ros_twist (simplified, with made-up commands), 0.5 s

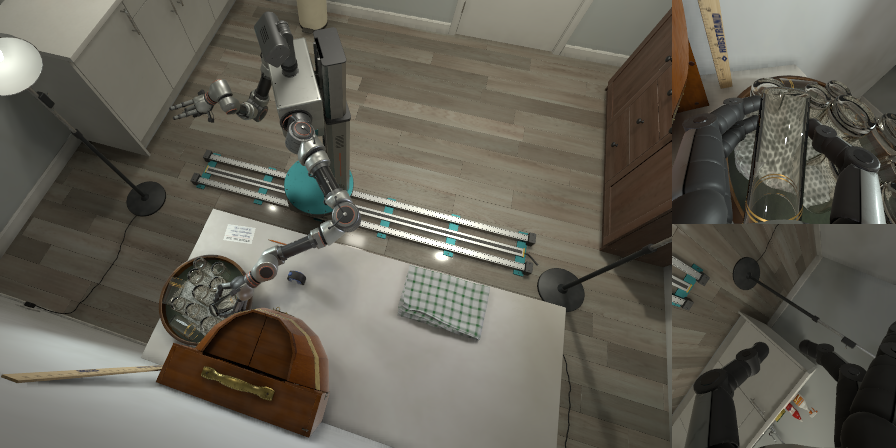R 539 -120 902, 79 -12 -60, 59 41 69, 32, tips 0 -26 145, 23 103 129, 0 24 146, -23 101 131. L 488 804 903, 86 32 -40, 42 -89 20, 45, tips 0 31 144, 23 -31 147, 0 -32 147, -23 -79 145. Base. Camera 98 1175 2272, -6 -40 -92, -97 22 -3

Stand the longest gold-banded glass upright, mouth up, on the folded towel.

right_twist: {linear: {x: 0.000, y: 0.000, z: 0.000}, angular: {x: 0.00, y: 0.00, z: 0.00}}
right_gripper: {position: 0.032}
right_thumb: {thumb_x: 0.000, thumb_y: 0.000, thumb_z: 0.000}
right_index: {index_x: 0.000, index_y: 0.000, index_z: 0.000}
right_middle: {middle_x: 0.000, middle_y: 0.000, middle_z: 0.000}
right_ring: {ring_x: 0.000, ring_y: 0.000, ring_z: 0.000}
left_twist: {linear: {x: -0.008, y: -0.009, z: 0.028}, angular: {x: 0.17, y: -0.53, z: -0.20}}
left_gripper: {position: 0.031}
left_thumb: {thumb_x: 0.000, thumb_y: 0.000, thumb_z: 0.000}
left_index: {index_x: 0.000, index_y: 0.000, index_z: 0.000}
left_middle: {middle_x: 0.000, middle_y: 0.000, middle_z: 0.000}
left_ring: {ring_x: 0.000, ring_y: 0.000, ring_z: 0.000}
cmd_vel: {linear: {x: 0.000, y: 0.000}, angular: {z: 0.000}}
